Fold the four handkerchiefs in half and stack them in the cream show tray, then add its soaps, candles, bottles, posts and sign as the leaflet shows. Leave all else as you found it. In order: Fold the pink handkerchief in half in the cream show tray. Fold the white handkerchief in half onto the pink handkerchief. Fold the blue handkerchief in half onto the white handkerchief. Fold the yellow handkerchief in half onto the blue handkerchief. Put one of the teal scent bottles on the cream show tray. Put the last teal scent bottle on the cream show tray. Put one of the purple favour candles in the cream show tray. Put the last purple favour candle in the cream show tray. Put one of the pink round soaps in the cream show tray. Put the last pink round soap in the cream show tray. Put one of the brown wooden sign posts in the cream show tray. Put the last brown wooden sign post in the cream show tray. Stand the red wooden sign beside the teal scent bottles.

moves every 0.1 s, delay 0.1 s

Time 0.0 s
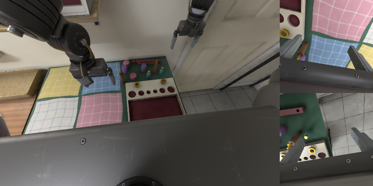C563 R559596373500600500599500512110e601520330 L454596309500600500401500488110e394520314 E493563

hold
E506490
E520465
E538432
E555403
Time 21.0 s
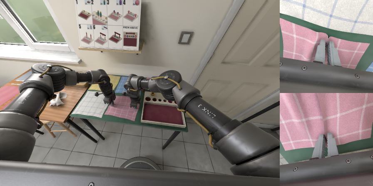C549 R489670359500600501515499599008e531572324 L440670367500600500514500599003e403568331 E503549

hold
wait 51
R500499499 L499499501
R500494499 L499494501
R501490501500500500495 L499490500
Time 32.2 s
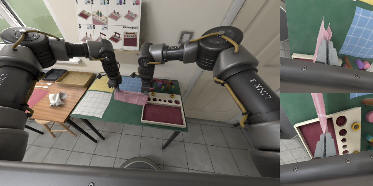C549 R510626360501600507515493599002e559537329 L460626368501600507515493599003e410538332 E503549

R529498503503500499500e525492498 L528498503503500500500
R529497503503500499500 L529498503503500500500
R530498504 L530498503503501499500
R531499504502500500500 L531499503503501499500
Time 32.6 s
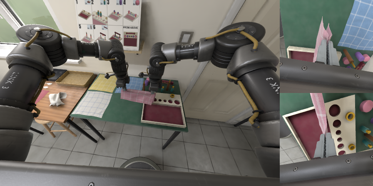C549 R522626361502599512515488598002e570534328 L473626369501599512515488598003e420537334 E503549

R531499505503500500500 L531499504504500499500
R531499505504500499500 L531499504504500499500
R530500505504500499500 L530499504503500500500
R530500505503500499500 L530500505503500500500
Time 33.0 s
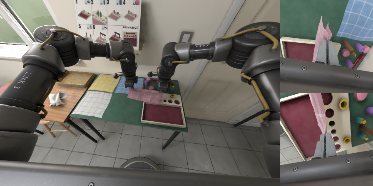C549 R537625364502599517515483597002e585534326 L488625371502599517515483597003e434538335 E503549

R530500506503500499500 L530500506503500499500
R530500506503500500500e523497492 L529500506503500499500
R529500506503500500500 L529500506504500499500
R528500506503500499500 L528500505504500500500
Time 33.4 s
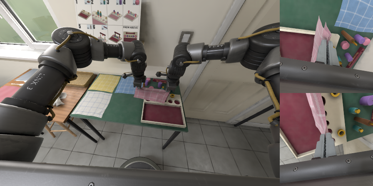C549 R550625366503598521515479597002e595533323 L500625374503598521515479597003e446539334 E503549

R527500506503500499500 L527500506503500500500e528499495
R526501507503500500500 L525501506503500499500
R525501507503500500500 L524501506503500499500
R523501506 L523501506503500500500
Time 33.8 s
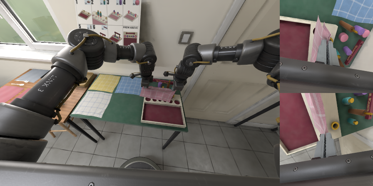C549 R561626369503597525514475596002e604534319 L512626376504597525515475596003e457540333 E503549

R522501506502500499500 L522501506
R520501506502500499500 L520501505502500499500
R519501505502500500500 L518501505502500499500
R516501505502500500500 L516501505502500500500
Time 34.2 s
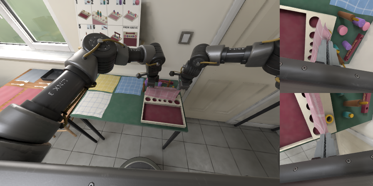C549 R569626372504596527514473595002e608535317 L519626378504596528515472595003e465542331 E503549

R514501504502501500500 L514501504502500500500
R508500502 L509500502
hold
R499500500
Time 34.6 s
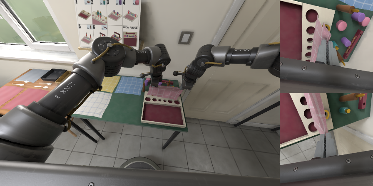C549 R574627373504596529515471594002e612536315 L524627380504596529515470594003e471544328 E503549

R499500500
hold
L500500500
hold
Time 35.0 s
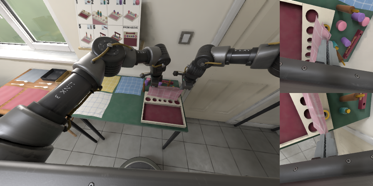C549 R574627373504596529515471594002e612536315 L524627380504595529515470594003e472544328 E503549

hold
hold
hold
hold
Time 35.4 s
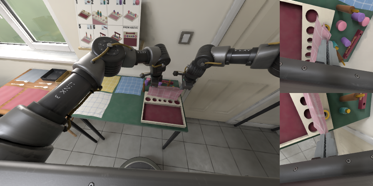C549 R574627373504596529515471594002e612536315 L524627380504595529515470594003e472544328 E503549

hold
hold
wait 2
R499502497 L500502498
R499505495e500499500 L499505495
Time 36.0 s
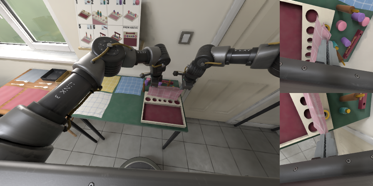C549 R574627373504596529515471594002e612536315 L524627380504595529515470594003e471544328 E503549

R499508493 L498508493
R498508493500499500500 L498508492
R499509491 L498509492
R499509491 L498509491
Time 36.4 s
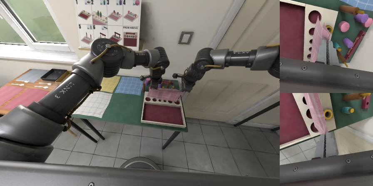C549 R573630371504596529514471595002e613537315 L524630377504595529515470594003e470545329 E503549

R499510490 L499510490
R498511489501500499500 L499511490
R498511489 L498511489
R498511489 L498511488
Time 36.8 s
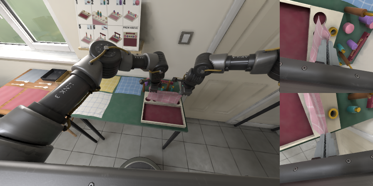C549 R572635366505595530514470594002e614540315 L523635373504595530515470594003e467548330 E503549

R498511488501500500500 L498511488501500499500
R498512487 L498512487
R498512486501500500500 L497512486502500500500
R497512486502500500500 L497512486
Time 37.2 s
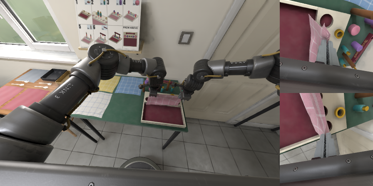C549 R572640361505595531514469594002e615543315 L522640367505595531514469594003e465551332 E503549

R497511486502500500500 L497511486502500500500
R497511485502500500500 L497511486
R498511485502500500500e501506500 L497511485502500499500e499503501
R498511485502500499500e500505501 L498511485502500499500e501503499
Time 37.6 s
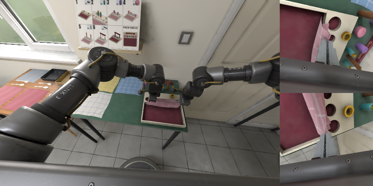C549 R571645354505594534514466593002e616546315 L521645361505594533514466593003e463553332 E503549

R498510484503500499500e499507501 L498510484503500500500e499506501
R497510484 L498510484503500500500e501508500
R497510484502500500500 L497510484e501506499
R498510485503500500500 L497510485502500500500
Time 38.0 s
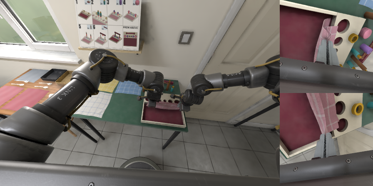C549 R570649348506593537514463592002e616550315 L520649355506593537514462592003e463556332 E503549

R498511485 L498511485502500500500
R498510485502500499500 L498511485502500500500
R497510485502500499500e497515502 L497510485502500499500
R497510486e502521499 L497510486502500499500
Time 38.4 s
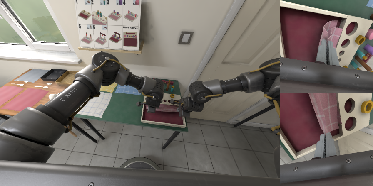C549 R569654341506591540513459590002e615555316 L519654348506592540514460590003e464559332 E503549

R498510487502500500500e501517499 L498510487502500500500
R498510487e497512501 L498509487
R498509487502500500500 L498509487501500500500
R498508487502500499500 L498509487502500500500
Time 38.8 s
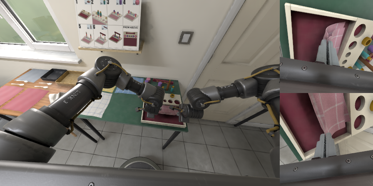C549 R568658336506590542513457589002e615561316 L518658343506591542514458589003e466563331 E503549

R498508488 L498508488
R498507489501500500500 L498506489502500500500
R498507490501500500500 L498506489
R498506491 L499506490501500499500
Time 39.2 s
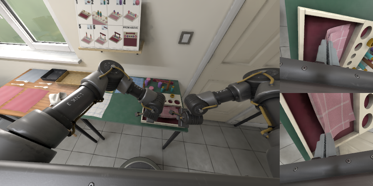C549 R567661331507590544513456589002e613564317 L518661338506589544514455588003e468565330 E503549

R499505491501500500500 L499506492
R499504492502500500500 L498505493501500500500
R499503496
L500501498
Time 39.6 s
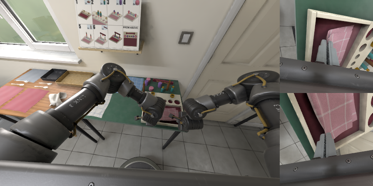C549 R567663327507589546513454588002e611568318 L517664334507589545514454588003e470568329 E503549

R500500500 L500500500
hold
hold
R500502500 L500502500
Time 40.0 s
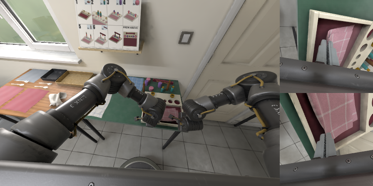C549 R567663327507589546513453588002e611568318 L517664334507589546514454588003e470568329 E503549

R500503500500500500515 L500503500500500500510
R500502501500500500511 L500502501
R501499503500500500520 L500499503500500500519
R501498504 L500498504
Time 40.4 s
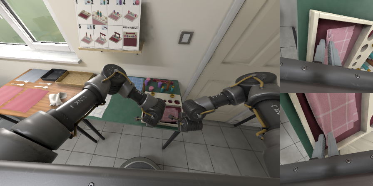C549 R567664328507589546513454588013e611568317 L517664335507589545514454588022e469568329 E503549

R500498503500500500511 L500498503
R500499502 L500499502
R500499500
R500498499 L500498499
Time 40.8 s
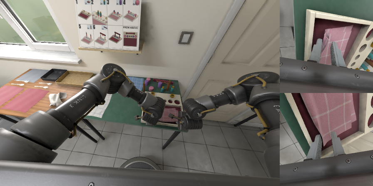C549 R567664329507589546513454588024e612568317 L517664336507589545514454588022e469568329 E503549

R499496498 L500495497500500500503
R499491496 L500491496
R499486495 L499486495
R499483497498500500500 L499483496499499500500
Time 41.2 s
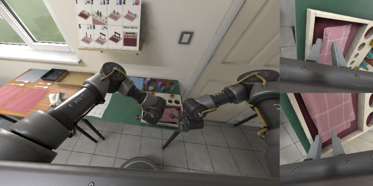C549 R567660327507589546513454588024e610565319 L517660334507589545514454588025e469565329 E503549

R500483498496500500500 L499482499497499500500e497482503
R500482500494500500500 L500482501494500501500
R500482502493500501500 L501482502493500501500
R500481503492500501500 L501481503492500501500
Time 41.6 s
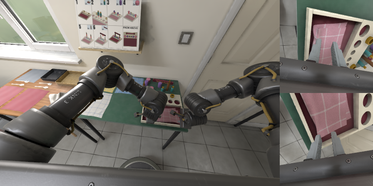C549 R567654327506591540513459590024e611559319 L517654334506591540514459590025e468560331 E503549

R500480503492500501500e509474494 L500480504492500501500e492478502
R500479504492500501500 L501479504492500501500e495473501
R501479505492500501500 L501479505492500501500e496475500
R501479506492500501500 L501479507492500501500
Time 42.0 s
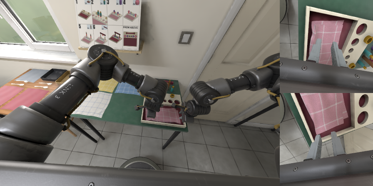C549 R567645329505596529514470595024e615548316 L518645336505595529514470594025e465551332 E503549

R501480507493500501500 L501480508493500501500
R501481508493500501500 L501481509493500501500
R501482509493501501500 L501482509493500501500
R501483508494500501500 L501483509494500501500
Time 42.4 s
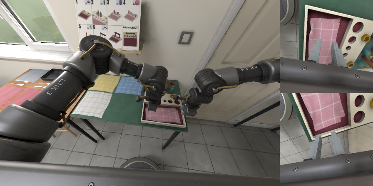C549 R567636332503598518514482597024e618539312 L518635340503598518514482597025e461543332 E503549

R501484507495500501500 L501484508495500501500
R501486507495500501500 L501487507496500501500e500489498
R501489506496500501500 L501489507496500501500e502488497
R501494504 L501494504e501492498
